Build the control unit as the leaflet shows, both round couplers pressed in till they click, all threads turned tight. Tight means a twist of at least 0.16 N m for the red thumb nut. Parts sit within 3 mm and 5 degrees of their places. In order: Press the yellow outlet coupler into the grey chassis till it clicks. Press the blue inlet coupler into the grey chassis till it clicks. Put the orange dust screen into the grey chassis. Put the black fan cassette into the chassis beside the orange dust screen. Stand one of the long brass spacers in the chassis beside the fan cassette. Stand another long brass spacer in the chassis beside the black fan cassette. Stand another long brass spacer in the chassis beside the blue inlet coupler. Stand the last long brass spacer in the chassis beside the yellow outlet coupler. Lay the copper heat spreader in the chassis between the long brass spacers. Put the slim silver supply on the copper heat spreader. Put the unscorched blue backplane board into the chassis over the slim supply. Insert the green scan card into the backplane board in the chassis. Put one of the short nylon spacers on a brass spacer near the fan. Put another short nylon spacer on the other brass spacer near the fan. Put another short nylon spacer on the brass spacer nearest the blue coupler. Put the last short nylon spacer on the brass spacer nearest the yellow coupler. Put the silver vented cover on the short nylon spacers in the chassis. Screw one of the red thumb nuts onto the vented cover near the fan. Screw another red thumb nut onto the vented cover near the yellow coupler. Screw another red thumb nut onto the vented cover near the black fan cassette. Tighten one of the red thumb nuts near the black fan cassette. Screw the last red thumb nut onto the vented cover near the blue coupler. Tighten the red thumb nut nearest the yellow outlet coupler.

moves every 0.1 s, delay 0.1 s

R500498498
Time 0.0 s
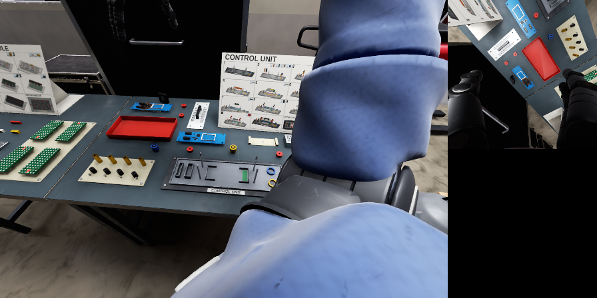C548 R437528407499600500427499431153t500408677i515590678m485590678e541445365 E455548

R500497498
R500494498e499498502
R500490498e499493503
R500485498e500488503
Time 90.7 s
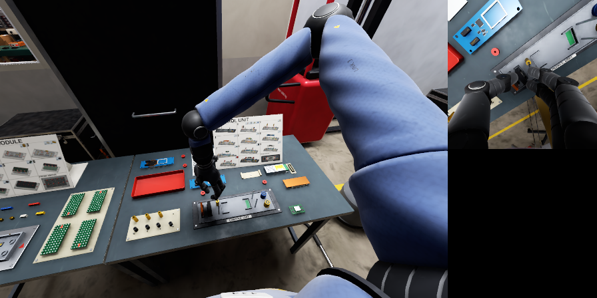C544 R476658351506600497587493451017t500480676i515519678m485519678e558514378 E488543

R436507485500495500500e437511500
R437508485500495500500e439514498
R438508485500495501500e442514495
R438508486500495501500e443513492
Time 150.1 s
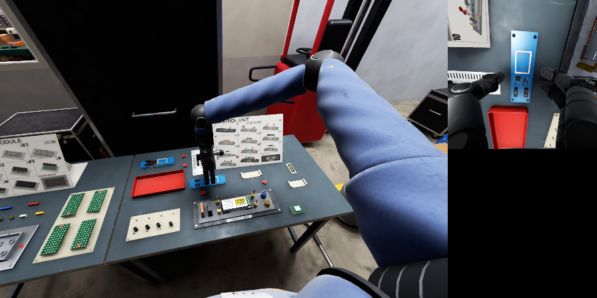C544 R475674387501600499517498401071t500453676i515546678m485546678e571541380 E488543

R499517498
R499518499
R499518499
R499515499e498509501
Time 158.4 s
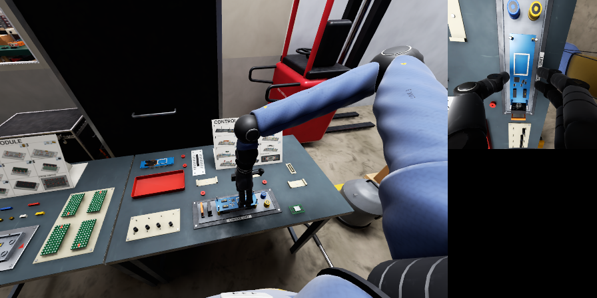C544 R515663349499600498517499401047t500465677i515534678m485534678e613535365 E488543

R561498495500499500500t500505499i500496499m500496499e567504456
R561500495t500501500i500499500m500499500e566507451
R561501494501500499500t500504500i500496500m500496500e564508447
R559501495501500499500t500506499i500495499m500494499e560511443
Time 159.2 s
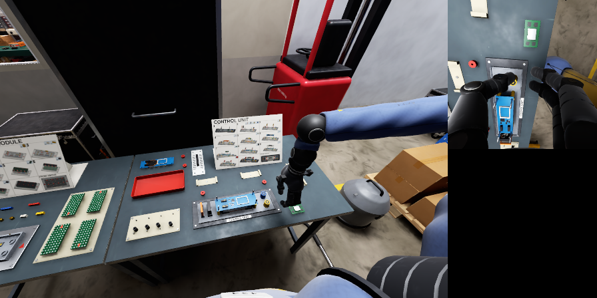C544 R563662346499600500518500402028t500474676i515525678m485524678e662540322 E488543

R541518497t500499500i500499500m500501500e527517455
R526523498t500499500
R512521499m500501500
R504515499501500499500
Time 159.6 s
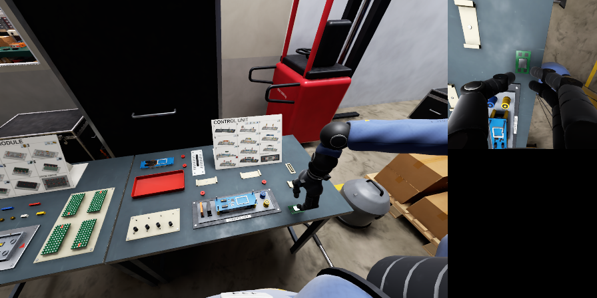C544 R581670345499600500518500402029t500474676i515525678m485525678e672547304 E488543

R500508499
hold
hold
hold
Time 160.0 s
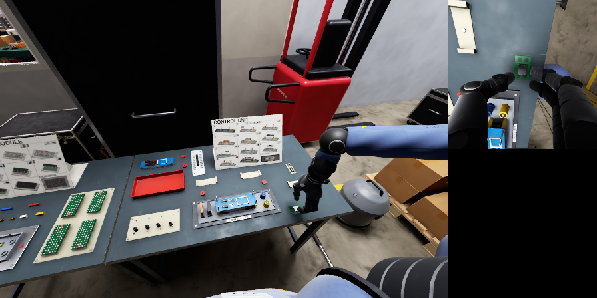C544 R582674345500600500518500402029t500473676i515525678m485525678e673548303 E488543

hold
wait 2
R498498498
hold
hold
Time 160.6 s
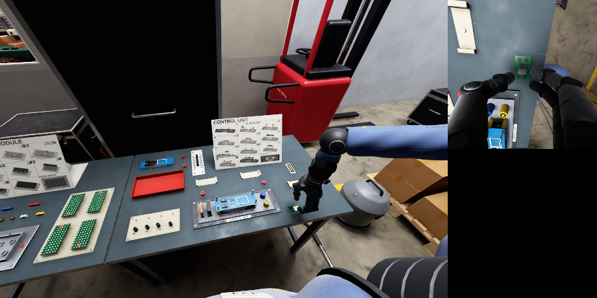C544 R582674344500600500518500402029t500473676i515525678m485525678e673548303 E488543

R499500499
R500506499
R500513499
R500517499
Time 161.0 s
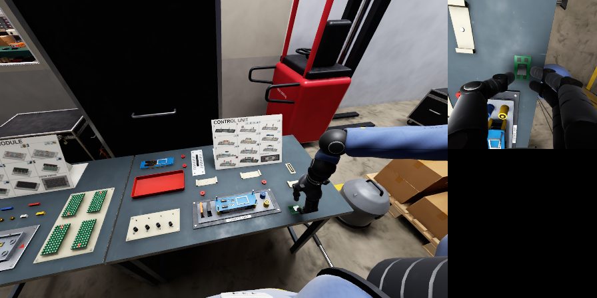C544 R582677344500600500518500402029t500473676i515525678m485525678e673549304 E488543

R500518500
R500516499
R499510499
R499504499e503507495
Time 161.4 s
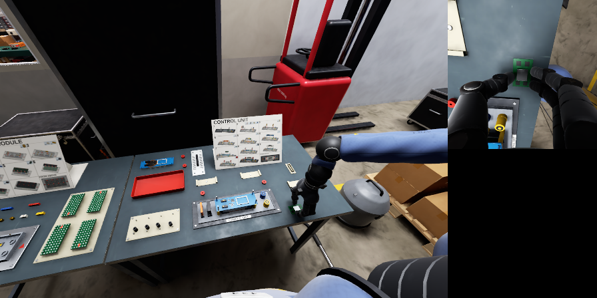C544 R583684344500600500518500402029t500473676i515525678m485525678e672551306 E488543

Re504507493
hold
Rt500503500i500496500m500496500
Rt500504500
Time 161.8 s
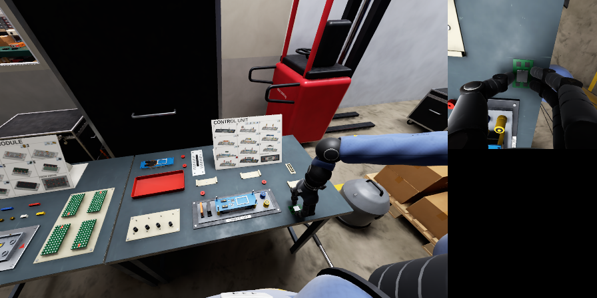C544 R583685345500600500518500402029t500473676i515525678m485525678e672553306 E488543

Ri500496500m500495500
Rt500504500i500496500m500495500
Rt500504500i500496500m500496500
Ri500496500m500495500
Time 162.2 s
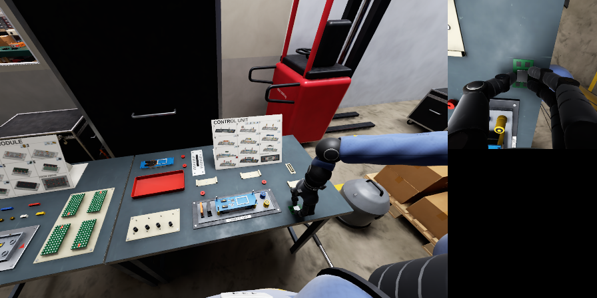C544 R583685345500600500518500402019t500478676i515520678m485519678e672553306 E488543

Rt500504500i500495500m500495500
R499499499t500501500i500499500m500499500
Rt500504498i500497498m500497498
hold
Rt500505499i500496499m500495499
hold
R499498499
hold
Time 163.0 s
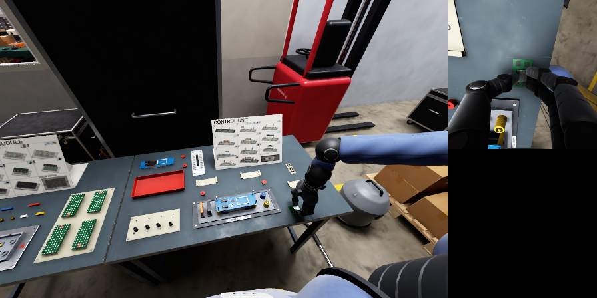C544 R583685345500600500518500402012t500482676i515517678m485516678e672553306 E488543

Rt500503499i500496499
R499499499m500497499
Rt500503499m500496499
R499498499t500503499i500496499
Rt500503499i500496499m500496499
Rt500504499i500496499m500496499
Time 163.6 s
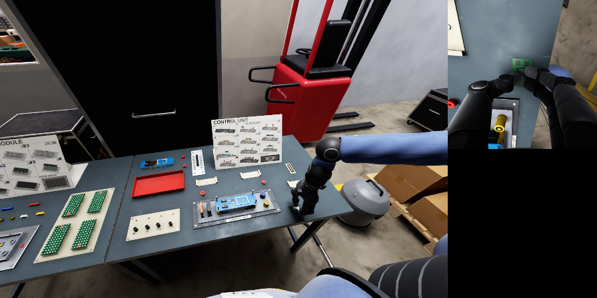C544 R582684345500600500518500402004t500486675i515513677m485512677e672553306 E488543

R500498499i500496499
Rt500505498m500495498
Rt500506498
hold
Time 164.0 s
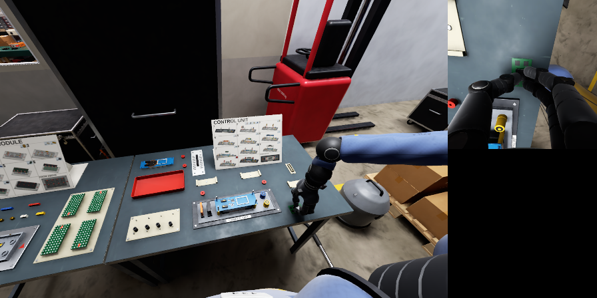C544 R583684344500600500518500402003t500486675i515512677m485512677e672553305 E488543

Ri500496498
R499497499
R499492499
R498485499
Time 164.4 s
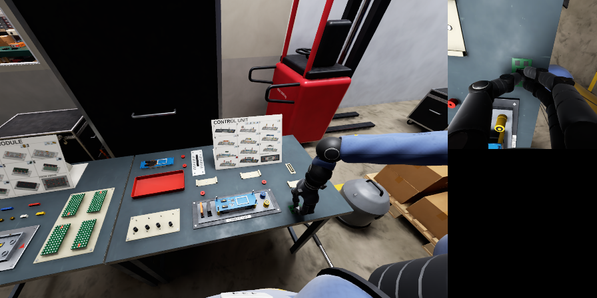C544 R583684345500600500518500402003t500486675i515512677m485512677e672553305 E488543

R496471499
R492460499
R477455500e493484512
R461458501
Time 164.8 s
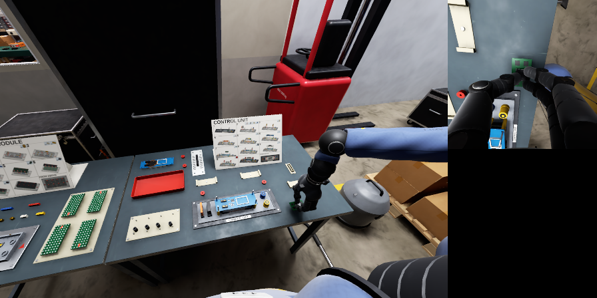C544 R581673345500600501518501402003t500486675i515512677m485512677e673551303 E488543

R447469504
R441484504499501499500e457484562
R439491503e451484563
R439491503
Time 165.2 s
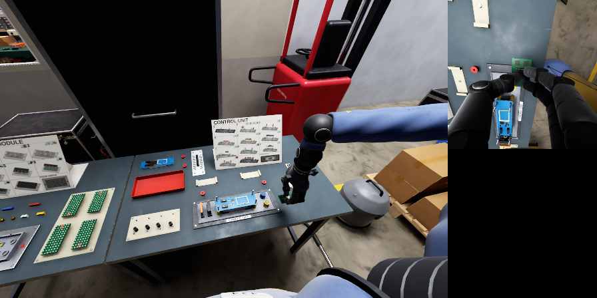C544 R562661347500600501518501402003t500486675i515512677m485511677e661543324 E488543

R439491502
R439492502e443490549
R439494503
R441499503500501500500
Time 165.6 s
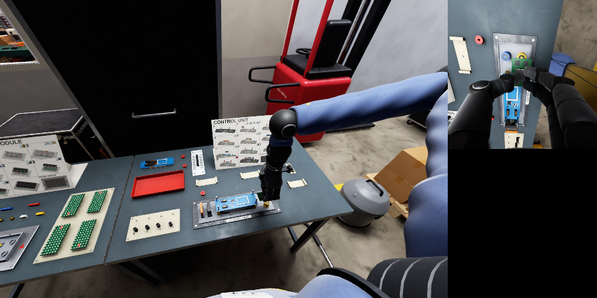C544 R537658348501600500517500402003t500486675i515512677m485511677e637537349 E488543

R452509502
R468518501
R483521500e488516509
R494516499e497512503
